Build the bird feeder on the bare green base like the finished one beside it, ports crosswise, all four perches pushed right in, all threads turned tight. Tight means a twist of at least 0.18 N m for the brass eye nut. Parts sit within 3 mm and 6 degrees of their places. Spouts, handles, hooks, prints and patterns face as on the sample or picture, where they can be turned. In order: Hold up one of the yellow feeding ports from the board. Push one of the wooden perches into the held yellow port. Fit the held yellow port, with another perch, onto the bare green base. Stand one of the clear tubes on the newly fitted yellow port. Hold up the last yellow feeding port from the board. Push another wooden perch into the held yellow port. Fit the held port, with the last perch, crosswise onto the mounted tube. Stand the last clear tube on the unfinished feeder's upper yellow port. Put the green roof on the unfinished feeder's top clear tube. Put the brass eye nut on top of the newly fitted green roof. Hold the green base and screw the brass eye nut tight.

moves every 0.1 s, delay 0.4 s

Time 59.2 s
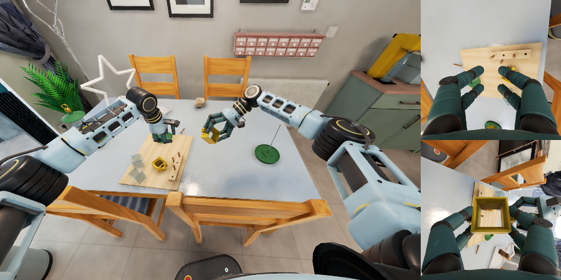C546 R503601358427561470438422494051t519467631i519534631m481533631r481467631e581562308 L453611361506596527468527409023t519520631i519481631m481480631r481520631e411564281 E489546

L495539505502525520500
L495540505502522518500e515509503
L495539504502518515500
L496533504501513510500
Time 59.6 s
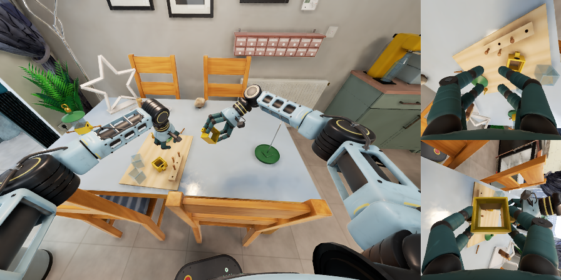C546 R503601358427561470438422494051t519467631i519534631m481533631r481467631e581562308 L451622363490595529436516425023t519520631i519481631m481480631r481520631e415567282 E489546

L497526502501508506500
L498516501
hold
hold
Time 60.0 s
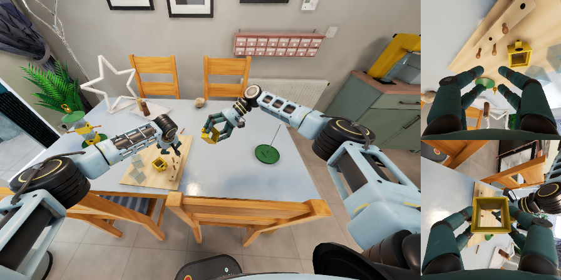C546 R503602358427561470438422494051t519467631i519534631m481533631r481467631e581562308 L449636365480591535417503444023t519520631i519481631m481480631r481520631e419570283 E489546

hold
hold
hold
hold
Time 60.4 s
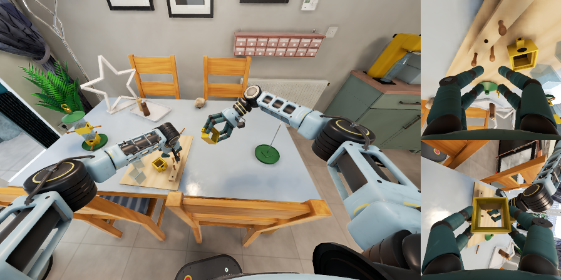C546 R503602358427561470438422494051t519467631i519534631m481533631r481467631e581562308 L449641366478591536415500448023t519520631i519481631m481480631r481520631e421572283 E489546

R499499498 L499499498
Rt500519496i500467488
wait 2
L499506497
L498512497
L498518497
L498520499
L498518500500500500500
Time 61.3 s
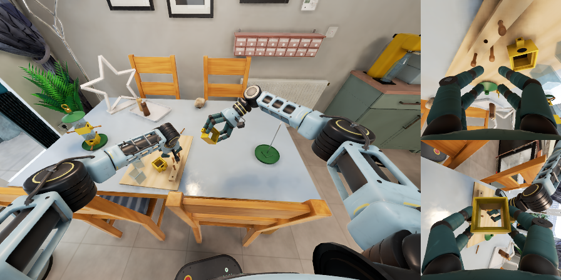C546 R503602358427561470438422494051t519466631i519533631m481533631r481466631e581562308 L448641366478591536415500448023t519520631i519481631m481480631r481520631e420572283 E489546

L498515501
L498509500
hold
hold
